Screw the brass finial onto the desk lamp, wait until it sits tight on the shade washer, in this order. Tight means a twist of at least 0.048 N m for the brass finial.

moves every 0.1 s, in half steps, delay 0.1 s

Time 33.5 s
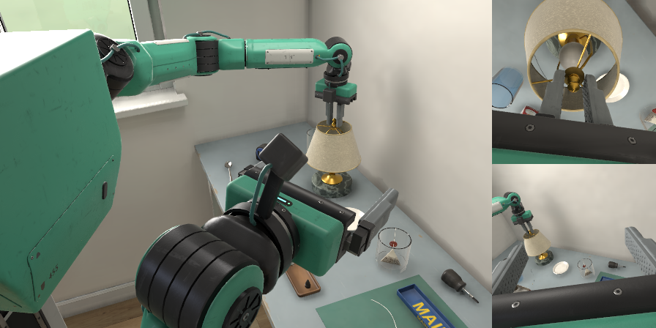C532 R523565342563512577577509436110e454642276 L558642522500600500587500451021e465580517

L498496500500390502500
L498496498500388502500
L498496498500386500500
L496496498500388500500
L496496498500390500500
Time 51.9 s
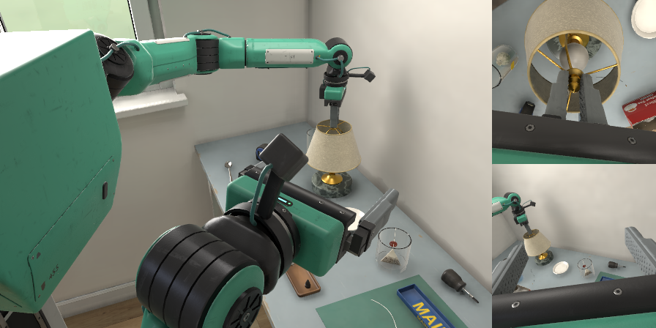C532 R523565342563512577577509436110e454642276 L559643522500600500447500415013e465579517

L496498498500610500500
L496498498500612500500
L496498500500612500500
L496498500500612500500
L496498500500612500500
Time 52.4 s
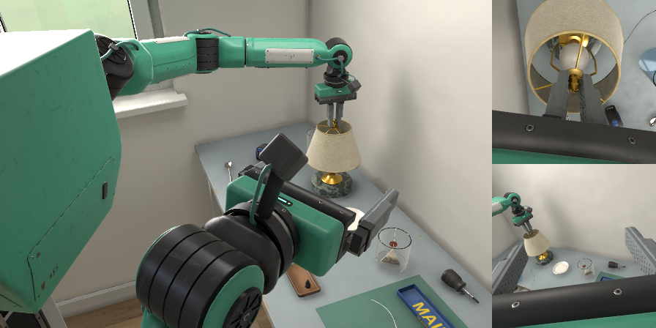C532 R523565342563512577577509436110e454642276 L558643522500600500400500503013e465578517

L498498498500612500500
L498498498500612500500
L498498498500610498500
L498498498500612498500
L498498498500588500500
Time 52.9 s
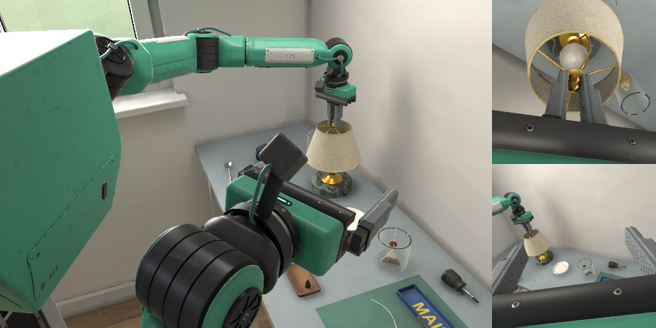C532 R523565342562512577577509437110e454642276 L558643522500600499452501588013e465577517

L498498498500542500500
hold
hold
L498498498500500500515
L498498498500500500508
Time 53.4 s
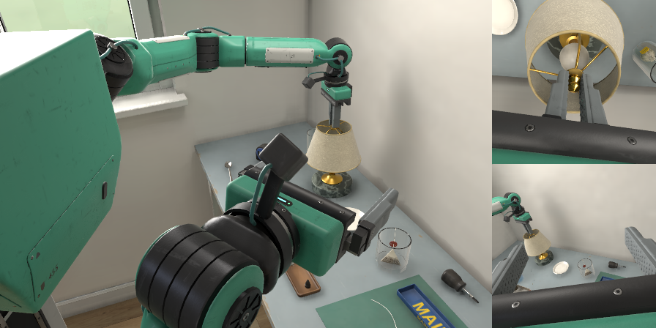C532 R523565342563512577577509437110e454642276 L558643522500600499480501598013e466577517

hold
L496496500
L496496500500492498500
L496496498500454500500
L498496498500412500500
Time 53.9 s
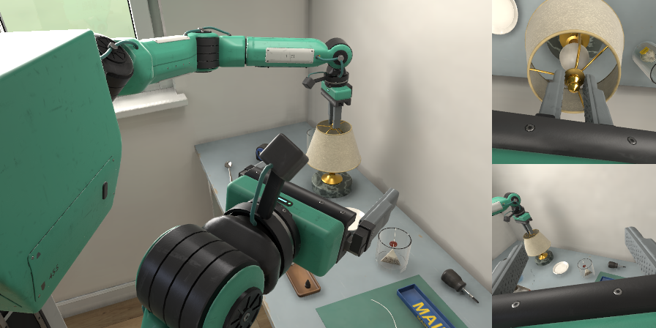C532 R523565342563512577577509436110e454642276 L558643522500600499474501597021e466577517

L498496498500392500500
L496498498500390500500
L496496500500388500500
L498496500500388500500
L498496498500388502500
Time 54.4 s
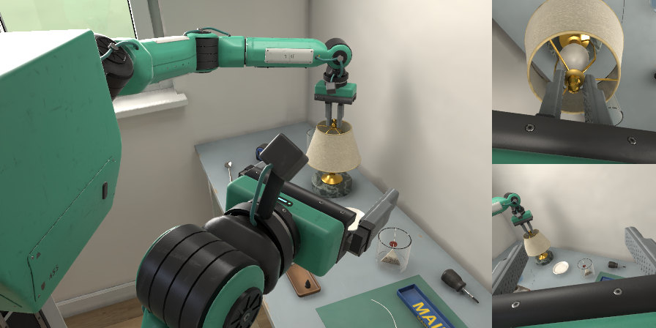C532 R523565342563512577577509436110e454642276 L558643522500600500405501530021e465578517

L498498498500388502500
L498496498500388500500
L498496498500388500500
L496496498500388500500
L496498498500388500500
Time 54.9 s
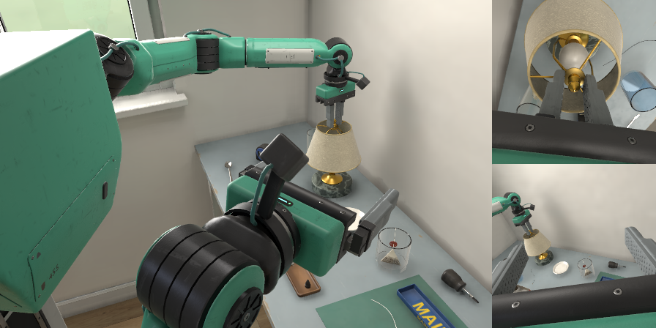C532 R523565342563512577577509436110e454642276 L558643522500600499427499432021e466579517

L498498498500390500500
L498498498500388500500
L498496498500386500500
L498496498500388500500
L496496498500388500500
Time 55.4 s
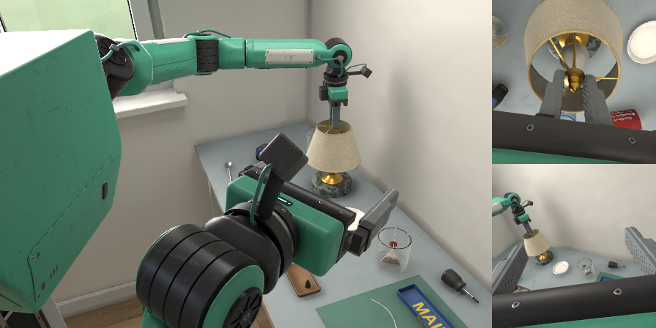C532 R523565342563512577577509436110e454642276 L559643522500600499523499403021e465579517

L496498498500390502500
L498498498500390502500
L498498498500388500500
L496496498502388500500
L496496500500388502500
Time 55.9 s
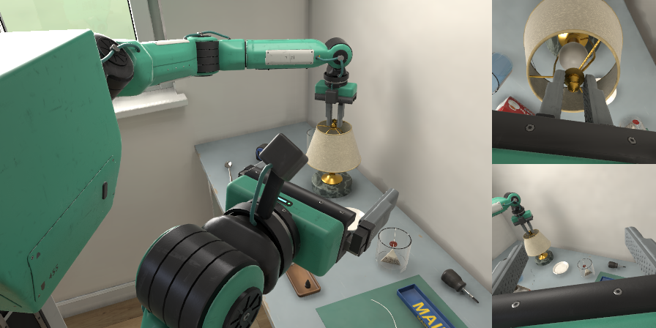C532 R523565342563512577577509436110e454642276 L558643522500600499596499470021e465580517

L498496498500388502500
L498496498500388500500
L498496498500388500500
L496496500500388500500
L496498498500388500500
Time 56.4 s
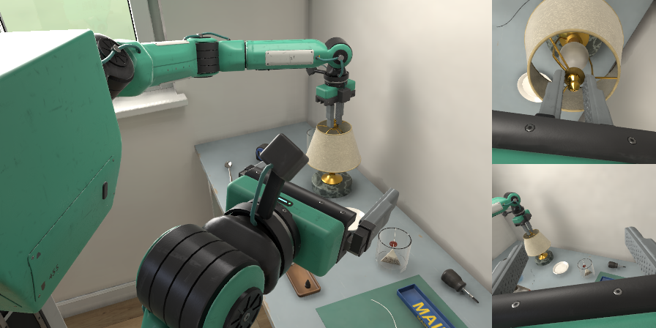C532 R523565342563512577577509436110e454642276 L559642522500600499573500568021e465581516

L496498498500396500500
L498496498500434500500
L498496500
L498496500500496500500
L496498498
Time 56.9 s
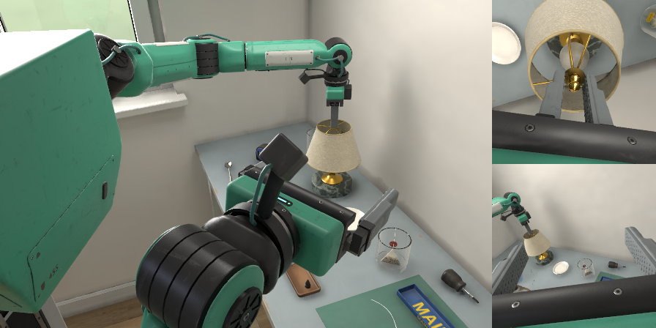C532 R523565342563512577577509436110e454642276 L558643522500600500522500598021e465582516

hold
L496496498500502500488
hold
hold
hold
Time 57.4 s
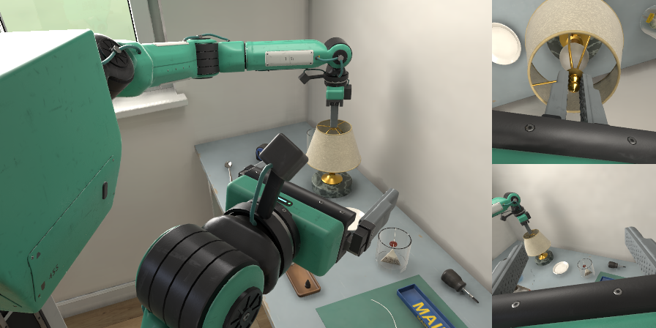C532 R523565342563512577577509436110e454642276 L558643522500600500522500598013e465582516

L498496498500508500500
L498496498500546500500
L498496498500588500500
L498496498500606498500
L498496498500612498500
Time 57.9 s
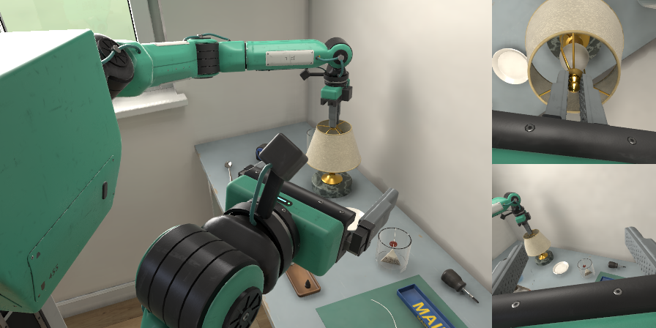C532 R523565342563512577577509437110e454642276 L558643522500600499569500572013e465581516

L498496498500612498500
L498498498500612498500
L496498498500612498500
L496498498502612500500
L496496498502612500500
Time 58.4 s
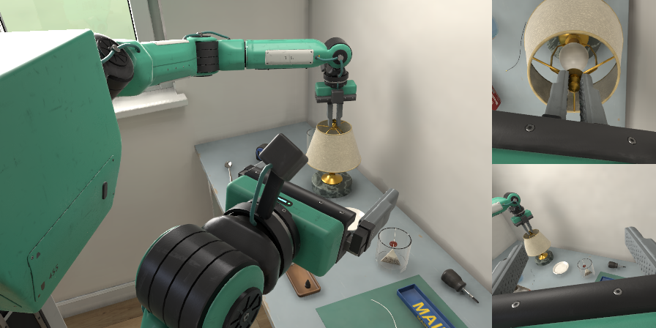C532 R523565342563512577577509436110e454642276 L559643522500600500597500476013e465580517

L496496496500612500500
L496498498500612500500
L496498498500612500500
L496498498500612500500
L496498498500612500500
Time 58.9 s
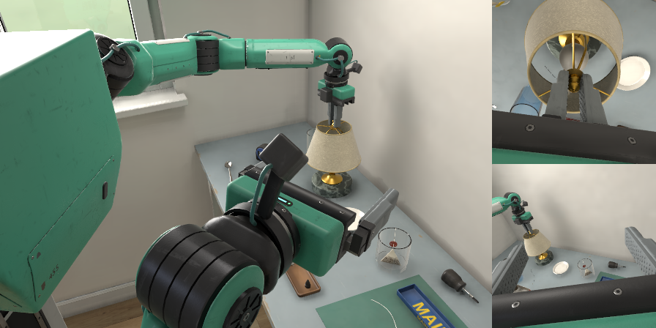C532 R523565342563512577577509436110e454642276 L559643522500600500528500404013e466579517

L496498498500612500500
L496498498500612500500
L496498498500612500500
L496498498500612500500
L496498500500610500500
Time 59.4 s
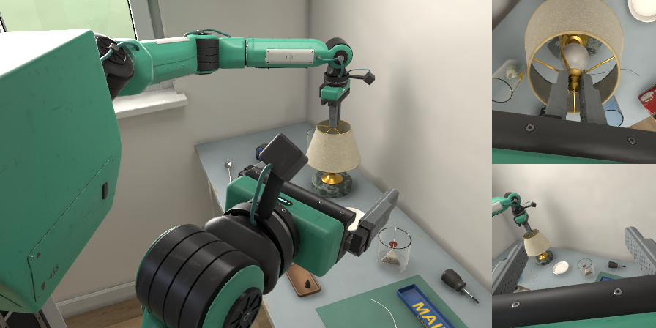C532 R523565342563512577577509436110e454642276 L559643522500600500430500428013e466578517

L496498500500610500500
L496498500500612500500
L496498500500612500500
L496498500500612500500
L498498500500612500500
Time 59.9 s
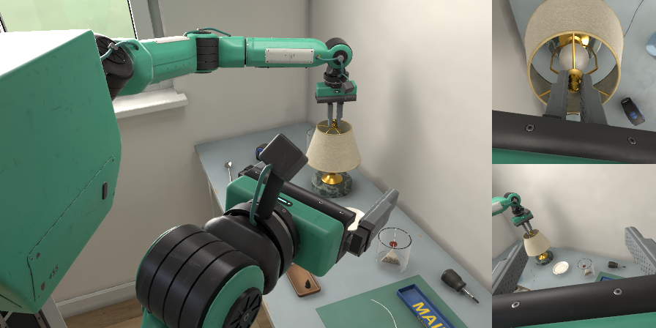C532 R523565342563512577577509436110e454642276 L558643522500600500403500524013e465578517

L498498500500612500500
L498498500500612498500
L498498500500612498500
L498498500502604498500
L498498500502566500500
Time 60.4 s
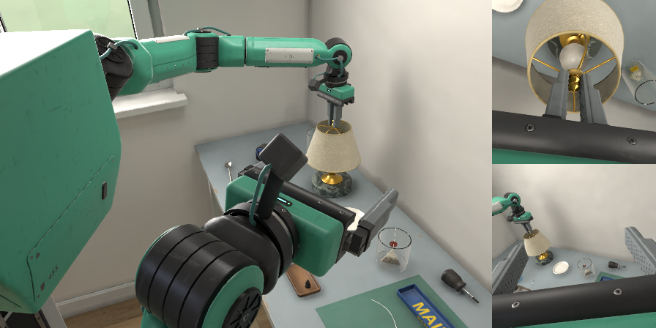C532 R523565342563512577577509437110e454642276 L558643522500600500470501595013e465577517

L498498498500524500500
hold
hold
L498498498500498500514
L498498498500498500508
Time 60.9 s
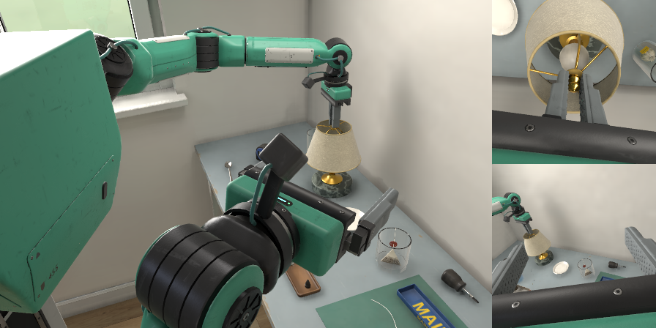C532 R523565342563512577577509437110e454642276 L558643522500600499480501598021e466577517

hold
hold
L496496498500494500500
L496496500500456500500
L498496500500416500500
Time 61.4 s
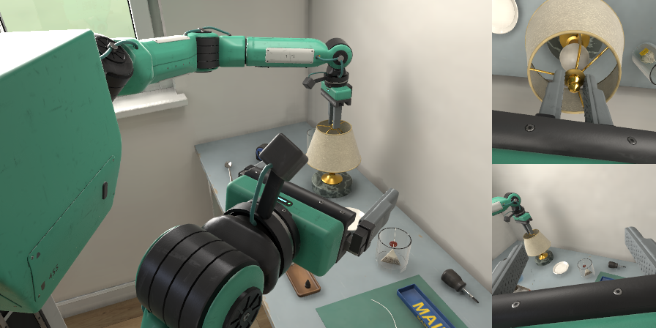C532 R523565342563512577577509436110e454642276 L558643522500600499467501594021e466577517

L498496498500398500500
L498498498500396500500
L496498498502394500500
L496496498500394500500
L498496498500394500500
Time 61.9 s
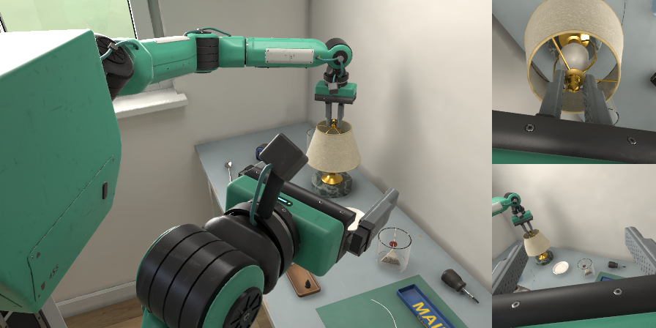C532 R523565342563512577577509436110e454642276 L558643522500600500403500525021e465578517

L498496500500394500500
L498498498500394500500
L496498498500394500500
L496498498500394500500
L498496498500394500500
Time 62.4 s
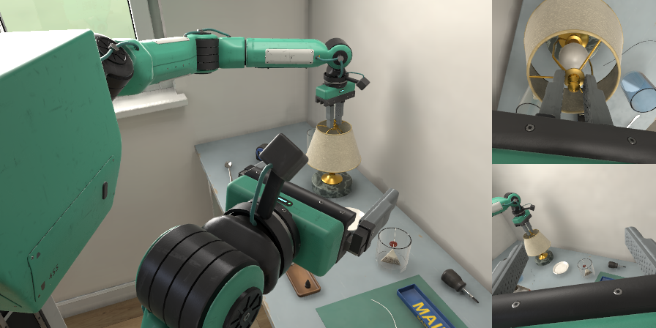C532 R523565342563512577577509436110e454642276 L558643522500600500426500433021e465578517

L498496498500394500500
L498498498500394500500
L498498498500394500500
L498496498500394500500
L496496498500394500500
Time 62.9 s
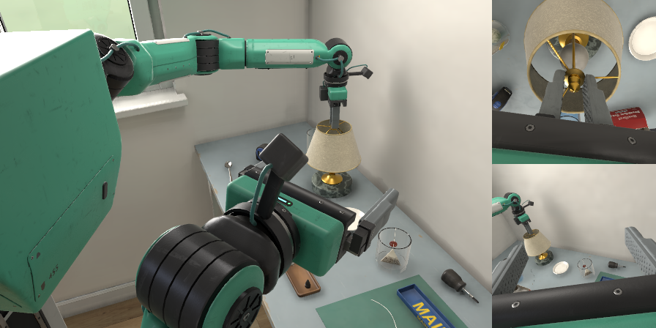C532 R523565342563512577577509436110e454642276 L558643522500600500516500401021e465579517

L496498498500394500500
L498498498500392500500
L498498498500394500500
L496496498500394502500
L496496500500402502500
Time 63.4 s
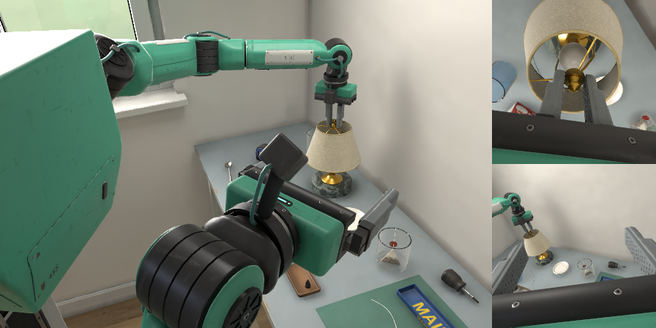C532 R523565342563512577577509436110e454642276 L558643522500600499591500459021e465580517

L498496500500438500500
L498498498500478500500
hold
hold
L496496498500500500486
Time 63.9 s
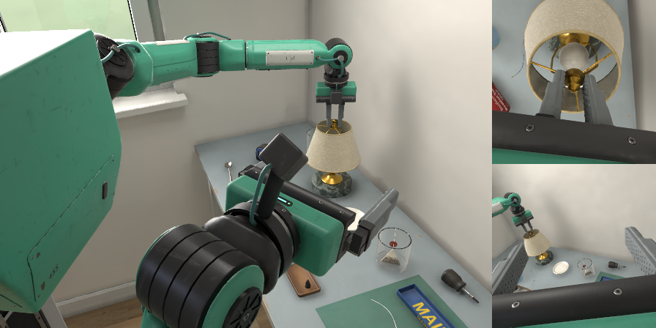C532 R523565342563512577577509436110e454642276 L559643522500600499599500486021e466581516

hold
hold
hold
L496496500502508500500
L498496500502544498500
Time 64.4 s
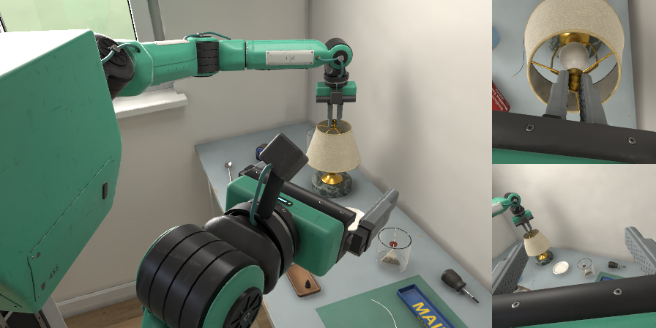C532 R523565342563512577577509436110e454642276 L558643522500600500599500484013e465580516

L498496500500582498500
L498496500500600500500
L498496500500604500500
L498496498500604498500
L498496498500604498500
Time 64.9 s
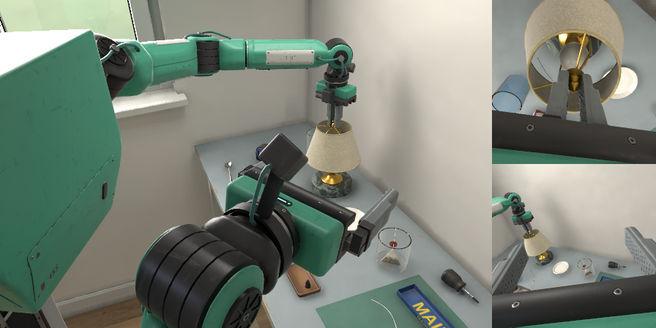C532 R523565342563512577577509436110e454642276 L558643522500600500551500414013e466580517

L498496498500606498500
L498496498500606498500
L498496498500604498500
L498496498500604498500
L498496498500606500500
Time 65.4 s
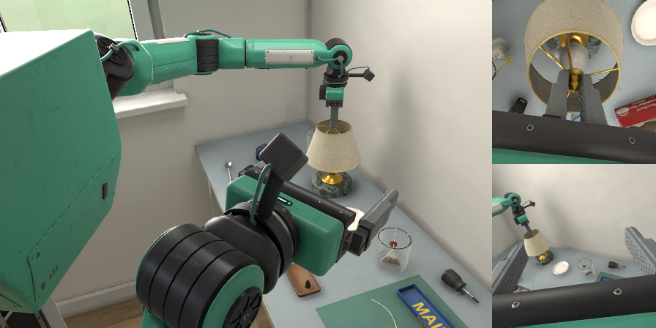C532 R523565342562512577577509437110e454642276 L558643522500600500456500410013e465579517

L498496498500606500500
L498496498500604498500
L498496498500604498500
L498496498500604500500
L496496498500604500500
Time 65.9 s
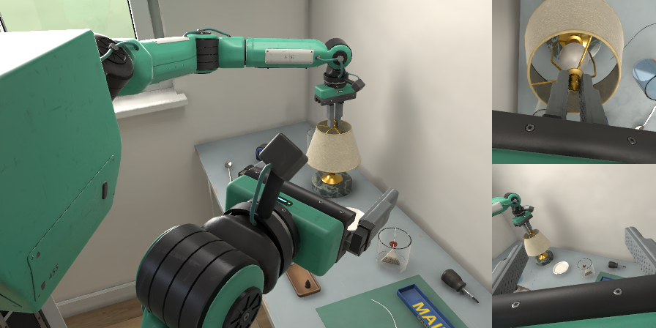C532 R523565342563512577577509436110e454642276 L558643522500600500401500487013e466578517

L496496498500604500500
L496496498500606500500
L498496498500606500500
L498496500500598498500
L498496498500562498500
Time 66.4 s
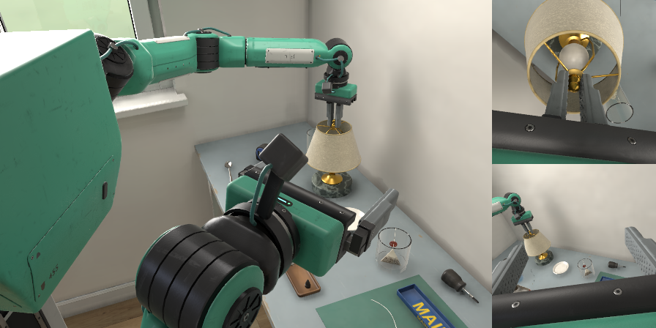C532 R523565342563512577577509436110e454642276 L558643522500600499432500573014e466578517

L496496498500524500500
hold
hold
L496496498500512500500
L496496498500526500500
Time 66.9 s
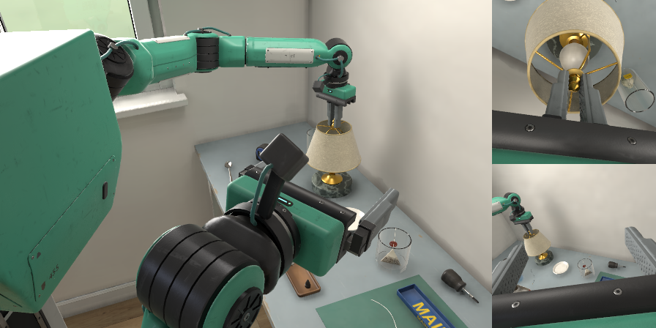C532 R523565342563512577577509436110e454642276 L558643522500600499443500582013e466577517

L498496498500532500500
L498496498500530500500
L498496498500518498500
hold
hold
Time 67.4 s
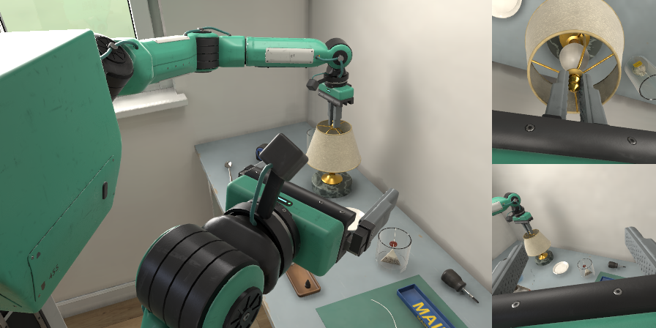C532 R523565342563512577577509437110e454642276 L558643522500600499460501592013e465577517

L496496498500500500540
L496496498500500500540
L498496498500500500537
hold
hold
